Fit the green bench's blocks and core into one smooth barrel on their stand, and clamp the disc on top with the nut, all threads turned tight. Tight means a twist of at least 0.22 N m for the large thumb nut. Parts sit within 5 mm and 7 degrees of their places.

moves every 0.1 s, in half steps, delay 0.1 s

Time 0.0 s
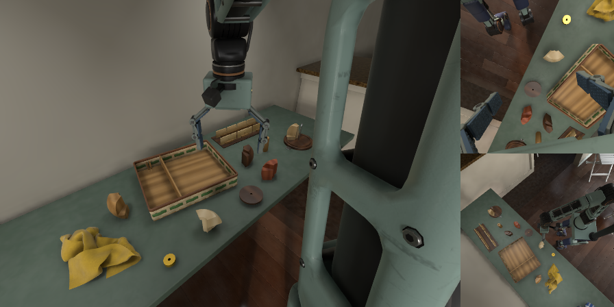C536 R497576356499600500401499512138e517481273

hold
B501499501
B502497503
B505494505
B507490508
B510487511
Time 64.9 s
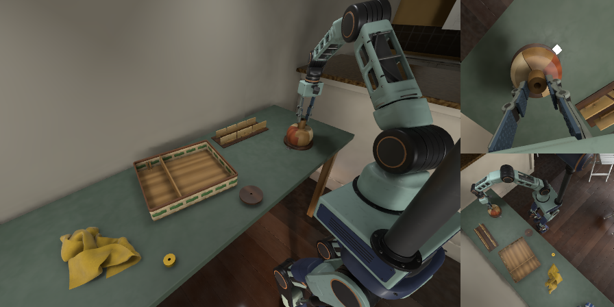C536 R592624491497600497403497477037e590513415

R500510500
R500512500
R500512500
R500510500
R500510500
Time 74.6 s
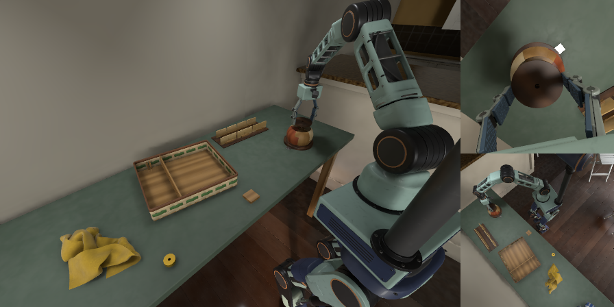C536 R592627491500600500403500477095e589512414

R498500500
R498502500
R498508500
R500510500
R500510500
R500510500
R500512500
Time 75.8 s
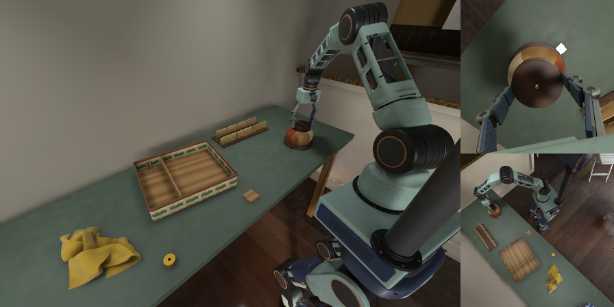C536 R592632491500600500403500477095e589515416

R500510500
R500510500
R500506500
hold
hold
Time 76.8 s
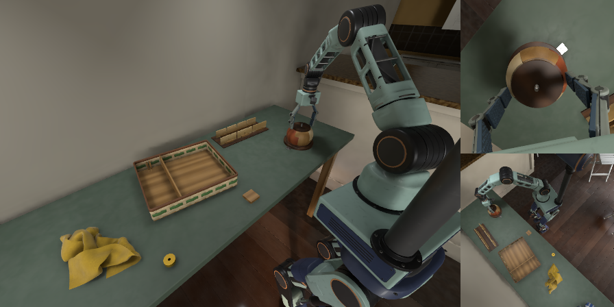C536 R592634491500600500403500477108e589516417

R500452500
R489440485500494500500
R467454460500480500500
R443476438498468500500
R426490421498458500500
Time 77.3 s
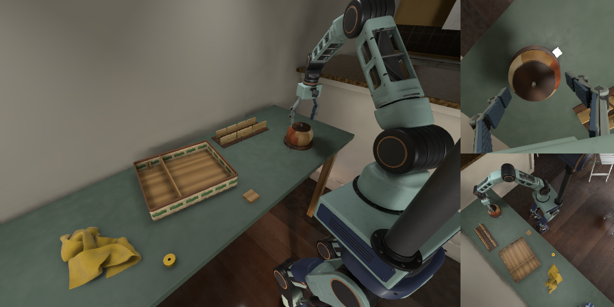C536 R587624485499600500406500467108e588506408

R420498414500454500460
R419500410500454500460
R419500410498454500460
R419500412498454500460
R417500410498452500500
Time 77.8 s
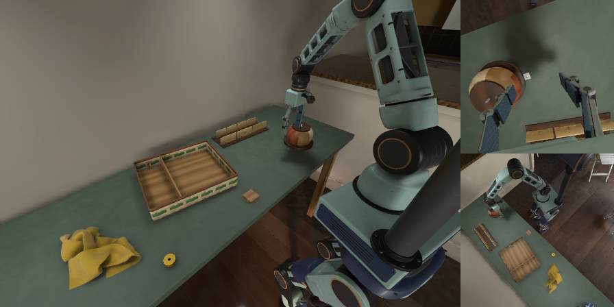C536 R566623461500600500428500430074e583495393

R417500408498452500500
R419500412500454500500
R419500412500454500500
R419498410498454500500
R419500410498454500500
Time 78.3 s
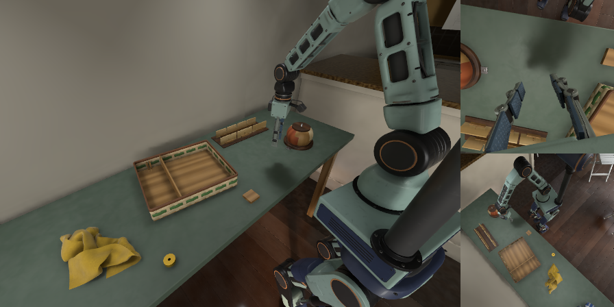C536 R544623435500600501466501406055e579490382

R421500411498454500500e476494468
R419500412498454500500
R419498412498454500500
R420498414500454500500
R419500412500454502500
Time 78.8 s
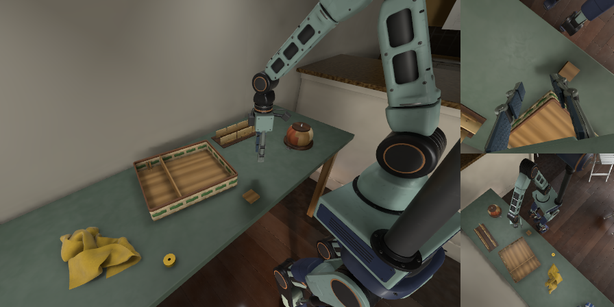C536 R522622409501600500510500401055e572489374

R419500410498454502500
R417498410498452500500
R417500410498454500500
R419500412500454500500
R419500412500454502500
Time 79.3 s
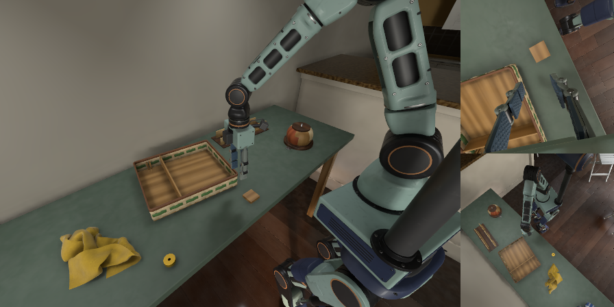C536 R500622384501600500552500415055e562492369

R417498412498454502500
R419498412498454500500
R419500412500454500500
R417500410500454502500
R417498410500452502500
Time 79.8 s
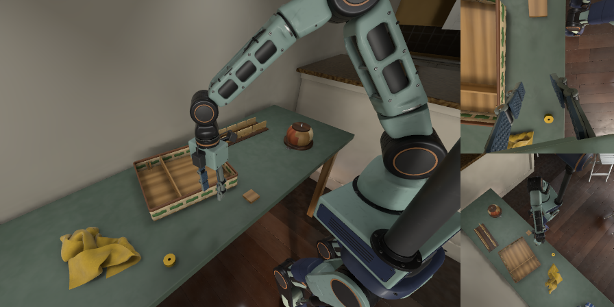C536 R479622359501600500584500446055e547500365

R419498410500454502500
R419500412498454502500
R419504412498454500500
R428520423500460500500
R443548438500468502500
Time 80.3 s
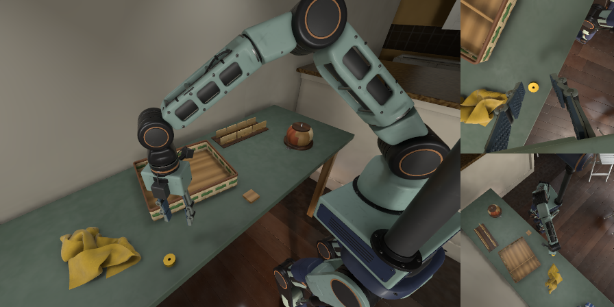C536 R457623334501600500599499487055e530515357

R463568459500478502500
R483580481
R494574496
R498554500498500502500
R500532502
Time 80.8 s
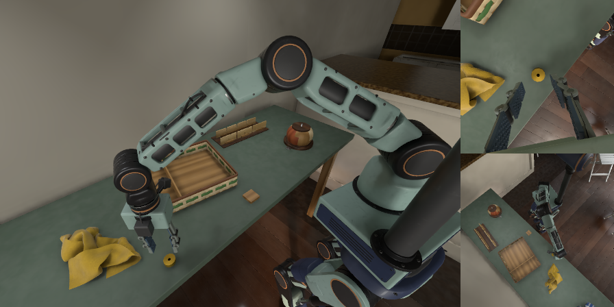C536 R450641326501600500600499501055e522528354

hold
R500502502
hold
hold
R504518500500502502500
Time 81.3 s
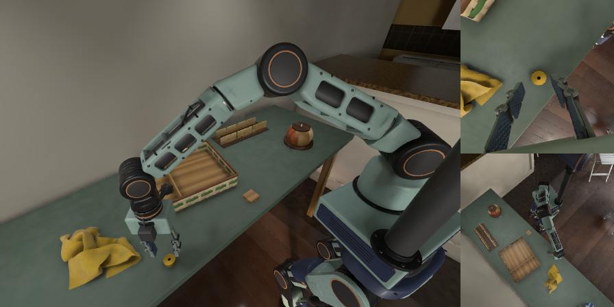C536 R451644326500600500600500501055e521529354

R506538498
R504544496500502500500
R502538498
R500530500
R500524500500500500473
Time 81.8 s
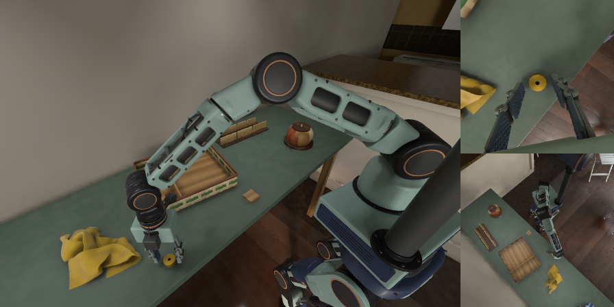C536 R452654326500600500600500499055e519534353

hold
R500504500
R500500500
hold
hold
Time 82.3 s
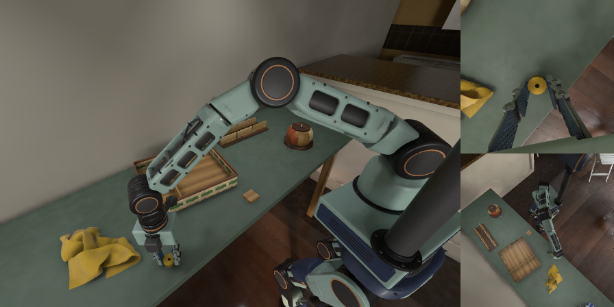C536 R451655326500600500600500499035e519535353

R500500500500500500492
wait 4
R500474500
R500442500
R502408500
R504390502
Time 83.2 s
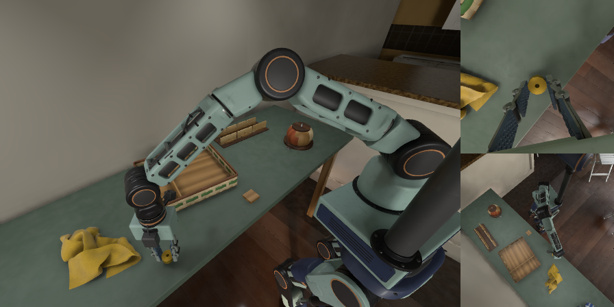C536 R451644325499600500600501499034e522528354

R513382513
R528394528
R552434556
R572476583
R583496594
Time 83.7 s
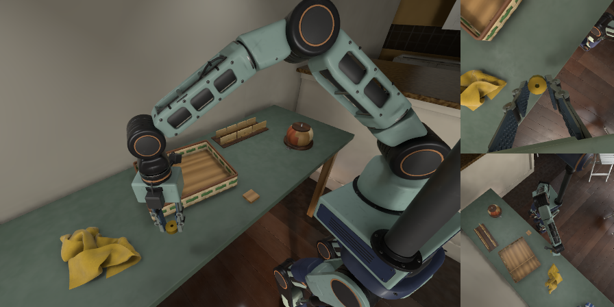C536 R462622338499600500600501499034e536509362

R585500594
R585500592
R585500596
R585500596
R583500592
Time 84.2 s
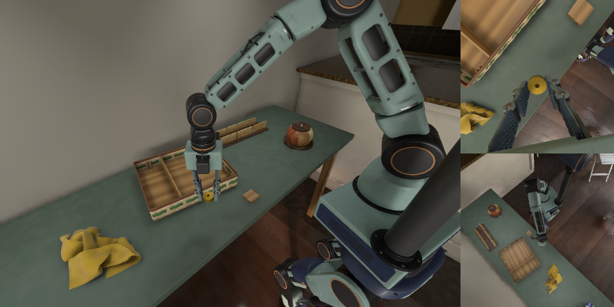C536 R484622364499600499600501499034e555498373

R585500592
R587500594
R585500594
R585500594
R583500594
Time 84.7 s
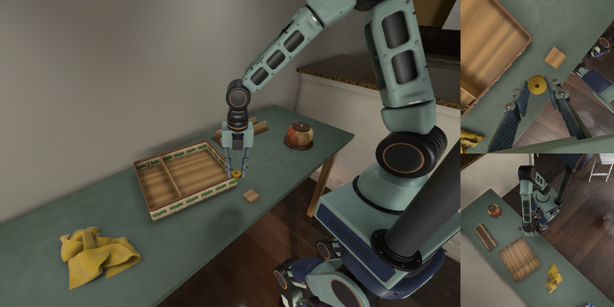C536 R507622391498600500600502499034e572492380

R583500594502498498500
R585500592
R585500592500500498500
R583500592e537500517
R583500594
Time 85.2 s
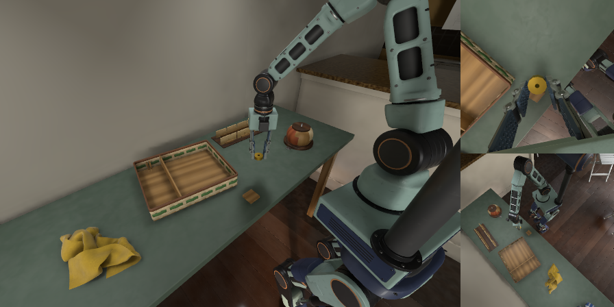C536 R529622417499600499600501500034e585490385

R585498594
R585498594
R583500592
R583500592
R583500592
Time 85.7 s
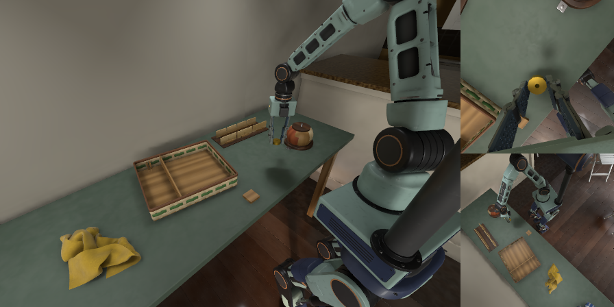C536 R552622444499600500600501500034e595493393

R585498594
R585498596
R585500594
R583500592500498498500
R583498592
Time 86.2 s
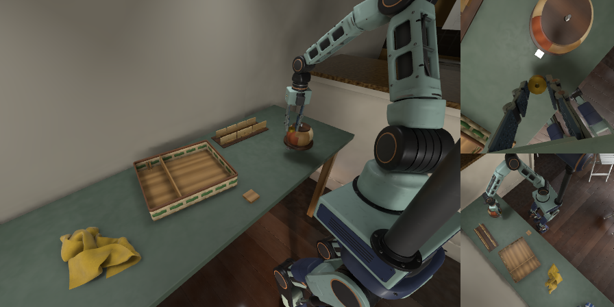C536 R575622471499600499600501501034e606502405

R579500589
R574502581
R555510562
R535516542
R515512519
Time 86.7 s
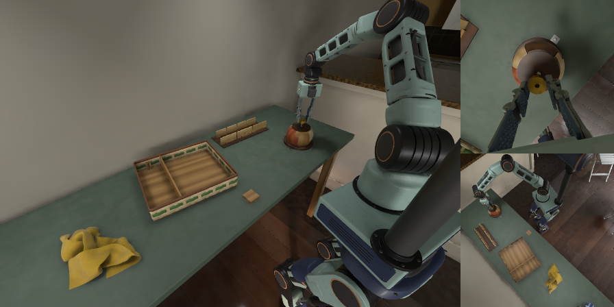C536 R592624490499600499600501501034e613513415

hold
R500498500
hold
hold
R498500498
R496500498
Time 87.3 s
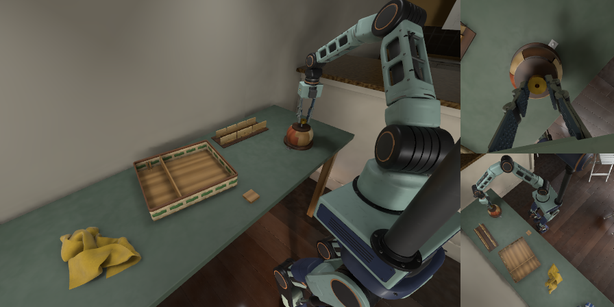C536 R592625491500600500600500501034e613513415

R496502498
R498506500
R500510500
R500510500
R500510500
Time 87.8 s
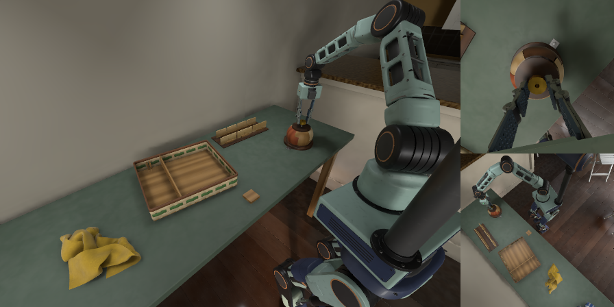C536 R592627491500600500600500501034e613514416

R500508500
R500508500
R500508500
R500506500
hold
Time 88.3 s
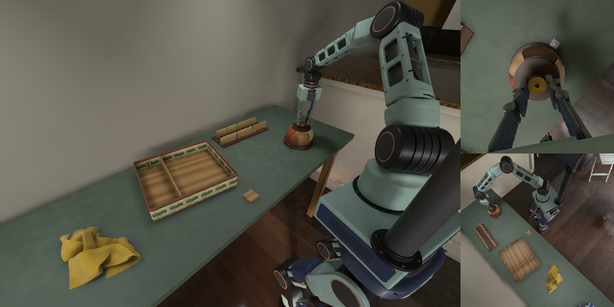C536 R592628491500600500600500501034e613515417

hold
R498504500500550500500
R498502498500600500500
R498502498500618500500
R498502498500614500500
R498502500500586500500
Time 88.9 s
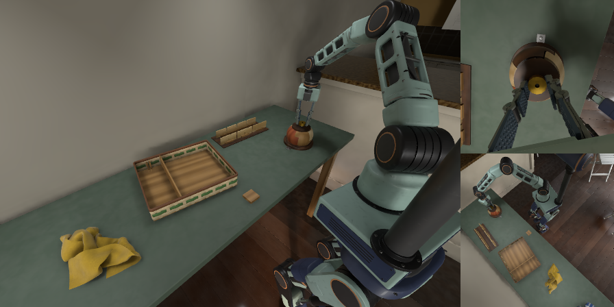C536 R592628491499600500577500436034e607513416

R498500500500556500500
R498500500500542500500
R498500500500538500500
R498500500500538500500
R498500500500544500500
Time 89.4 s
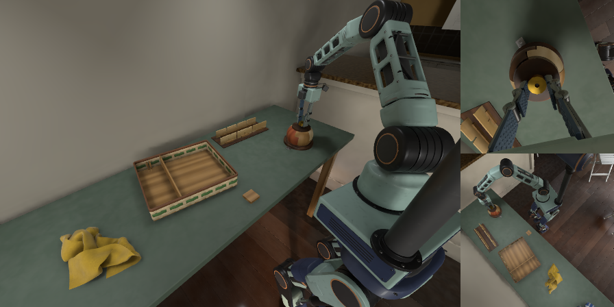C536 R592628491500600500540500408034e603513416

R498500498500570500504
R498500498500602500500e464498499
R500500498500614500500
R500500498500618500504
R500500496500618500500
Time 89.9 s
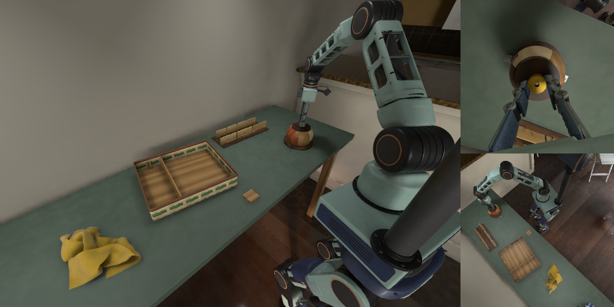C536 R592629491500600500455500411033e595512415

R498500496500618500500
R498500496500620500500
R498500494498618500500
R496500494498618502500
R496500494500618502500
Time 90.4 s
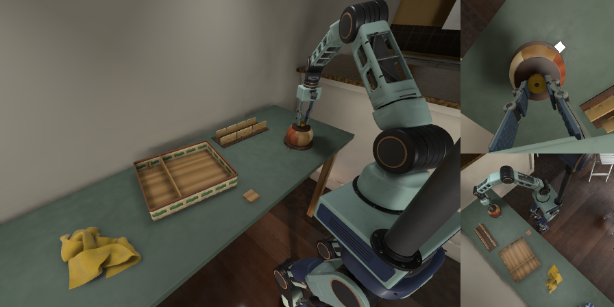C536 R592629491500600501400500490033e587513415

R494500494498618502500
R494502494498612502500e460512499
R492500495498584502500
R492500495498556502500
R492500495500542502500
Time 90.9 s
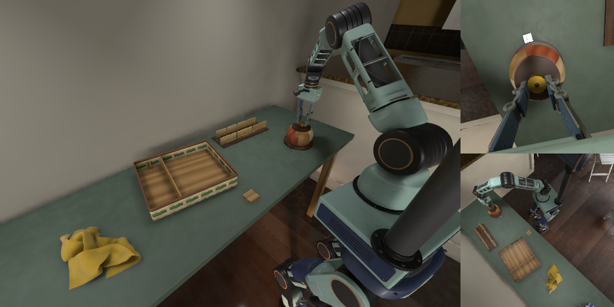C536 R593629491500600501440500580033e578516415

R490500495500538502500
R490500497498538502500
R490500497498542502500
R490502497500572502500
R490502497500600502500
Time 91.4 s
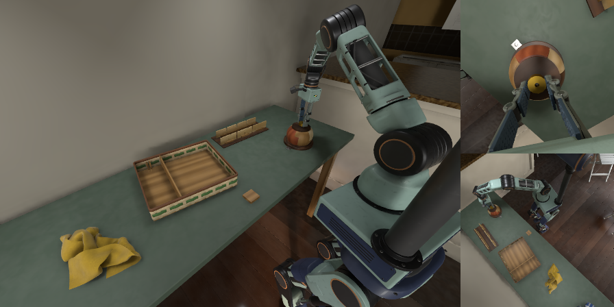C536 R593629491501600501483500599033e574518414

R490502497500612502500
R488502497500610502500
R488502499500582502500
R490502499500548502511
R490502499500520502500
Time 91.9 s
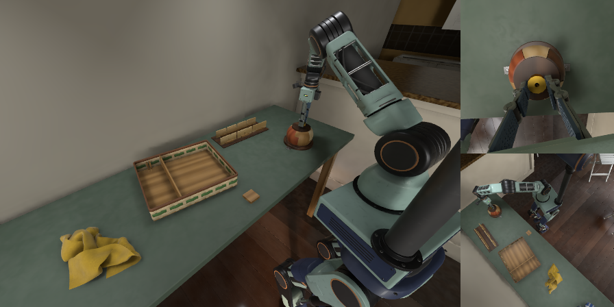C536 R593629491501600500563499577033e568521414

R492502499500506502500
hold
R502500500500490500500
R502500500500450500500
R502500500500406500500
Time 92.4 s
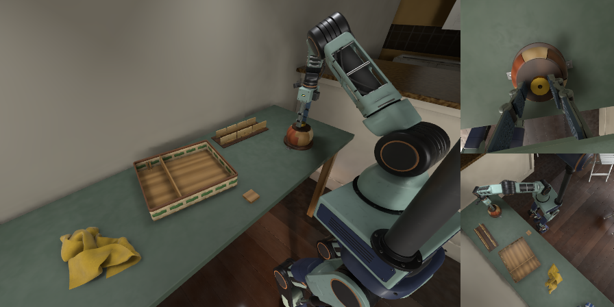C536 R591629491500600500565500576044e569521414

R502500500500386500500
R500500500500382500500e528486500
R500498500500380500500
R500498502500382500500
R502500502500382500500
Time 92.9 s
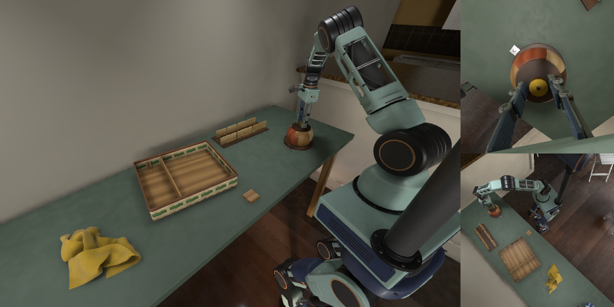C536 R591629491500600500463500593044e577516414

R502502500500384500500
R500500500500384500500
R500498498500382500500
R500500500500382500500
R502500500500384500500
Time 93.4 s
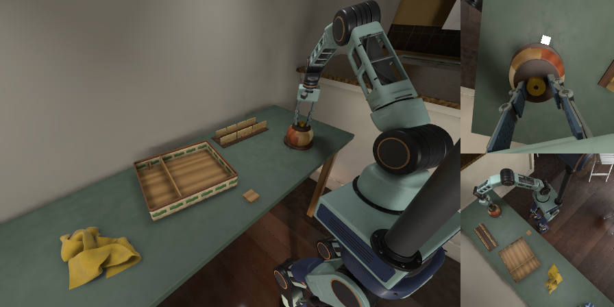C536 R591629491500600500400500507044e587513415

R502500500500384500500
R502500500500382500500
R500500502500382500500
R500500502500382500500
R500500500500382500500e526500502
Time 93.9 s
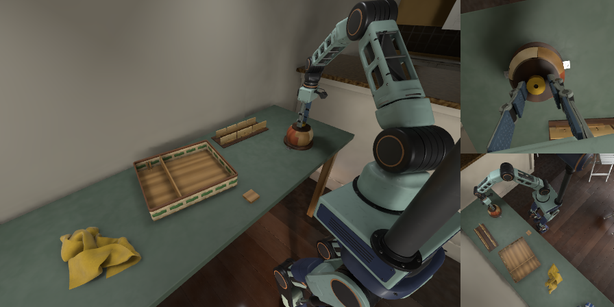C536 R592629491500600500440500420044e595512415

R500500500500384500500
R500500500500384498500
R502500500500384498500
R500500500498382500500
R502500500498388500500
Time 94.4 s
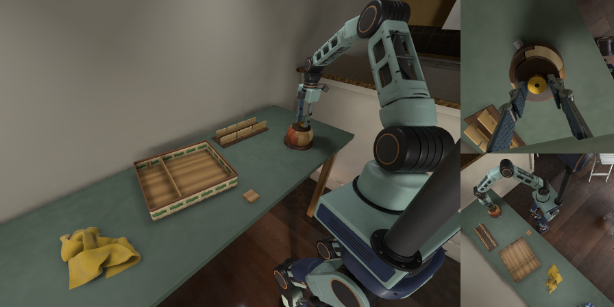C536 R591629491500600500556500417044e605513416

R502500500500412500500
R500502500500442500486
R500502500500472500500
R500500500500492500500
hold
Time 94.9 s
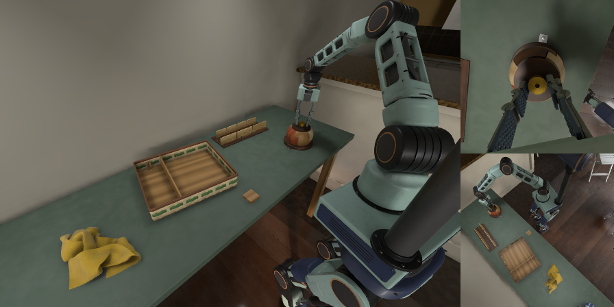C536 R592629491500600500593500462035e609514416

hold
R500498500500500500494
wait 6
R498498500500550500500
R498498500500600500500
R498498500502618500500
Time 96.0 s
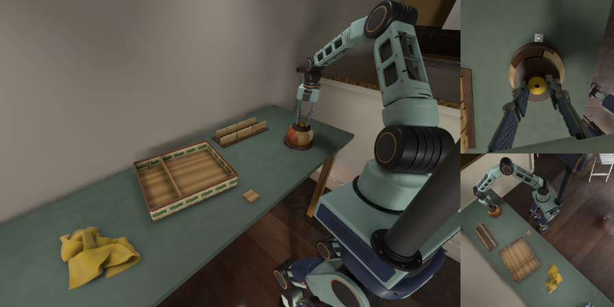C536 R592629491500600500580500440035e608514416

R498496498502618500500
R498496498502618502500
R498496498500620502500
R498496498500618500500
R498496498500618500500
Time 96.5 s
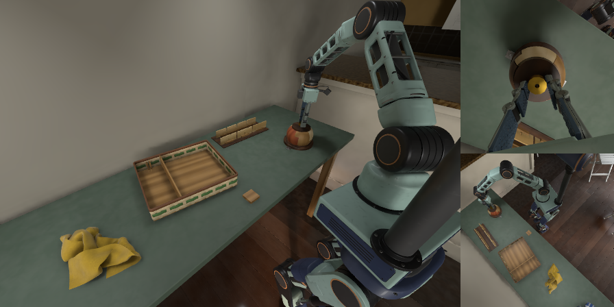C536 R592629491499600500470500405035e597512415

R498496498500616500500
R496496498500618500500
R496496496500616500500
R496496496500610500500e460504497
R496496496500586500500
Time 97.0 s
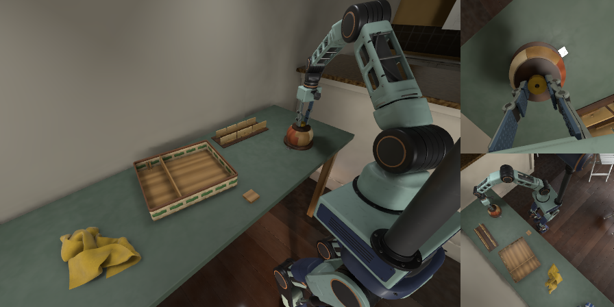C536 R592629491500600500401500484035e588513415

R496496496500556500500
R494496496500542500500
R494496496498538500500
R494496496498538502500
R494496496500544502500
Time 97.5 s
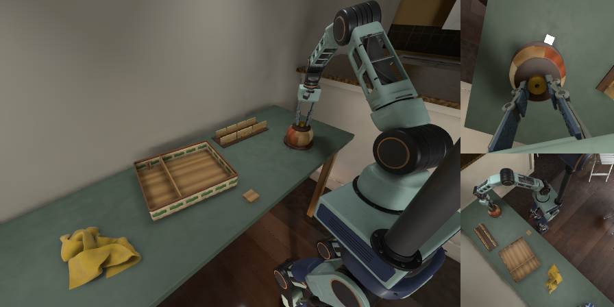C536 R592629491500600500404500528035e584514415

R494496496500572500500
R494498496498600502500
R494498496498614502500
R492498497500618502500
R492498497500618500500
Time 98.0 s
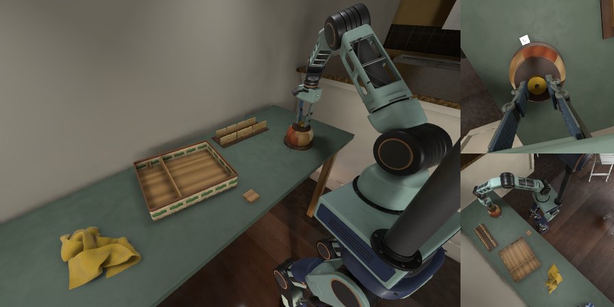C536 R592629491500600500463500593035e577517414

R492498497500618502500
R492498497500616502500
R492498497498618502500e462520499
R492498497498618502500
R492498497498612500500
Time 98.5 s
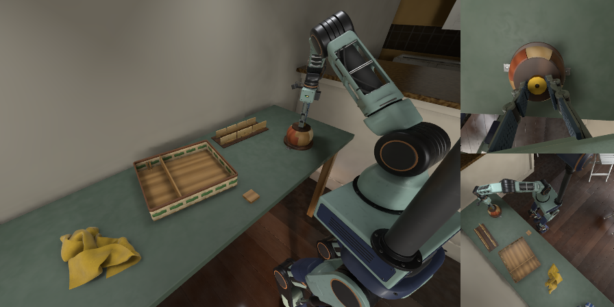C536 R593629491500600500567500574035e568522414

R492498497498582500500
R492498497500546502510
R492498497500522502509
hold
hold
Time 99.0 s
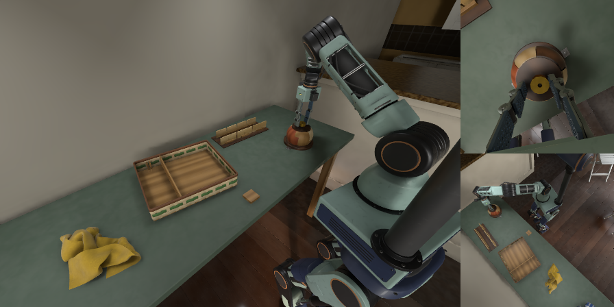C536 R592629491500600501592500538044e564524414

R500502498500490500500
R500500498500450500500
R500500500500406500500
R498500502500384500500
R500500500500382500500
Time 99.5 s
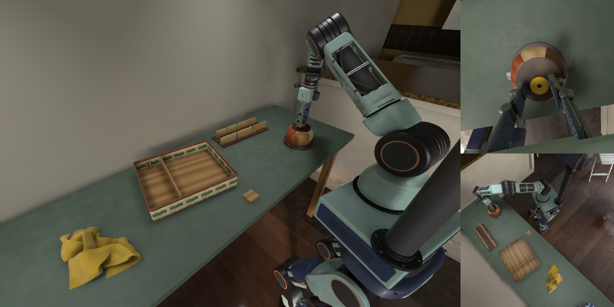C536 R591629491500600500564500577044e567521414

R502500500500382500500
R502500500500382500500
R502500500500382500500e528488500
R502498500500382500500
R500500500500384500500
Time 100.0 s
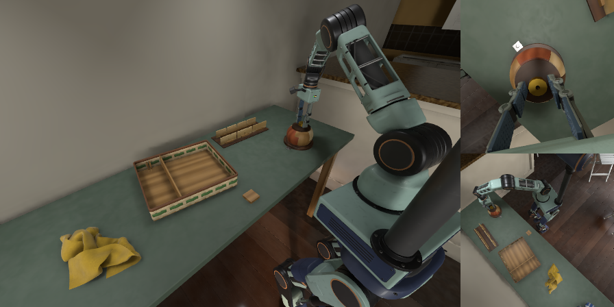C536 R591629491500600500449500586044e577516414

R500500500500382500500
R502500500500382500500
R502500500500382500500
R500498502500382500500
R500500500500382500500
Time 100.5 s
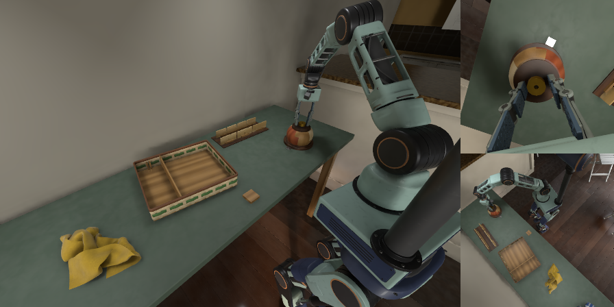C536 R592629491500600500400500502044e585514415

R502500500500384500500
R502500500500382500500
R500500500500384500500
R500500500500382500500
R500500500500384500500
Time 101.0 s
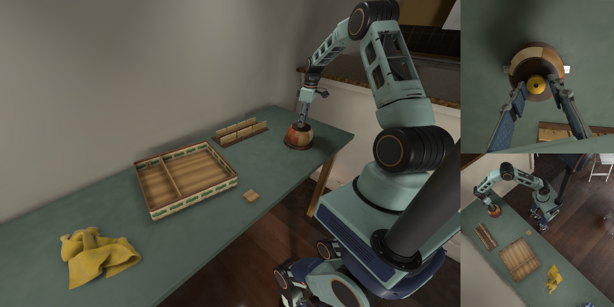C536 R591629491499600500464500407044e597512415

R500500500500382498500
R500500500500382498500
R502500500500388500500
R502500500498412500500
R500500500498444500486
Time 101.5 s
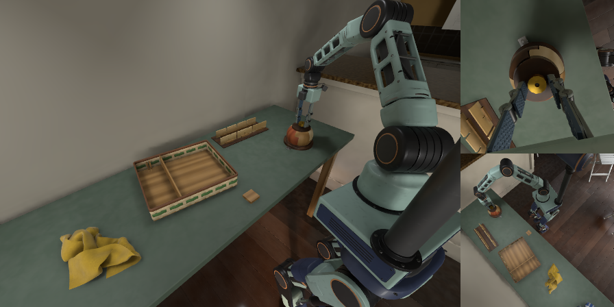C536 R592629491500600500562500421044e606513416

R498500500500472500500
hold
hold
R500500500500500500500
R500500500500500500494
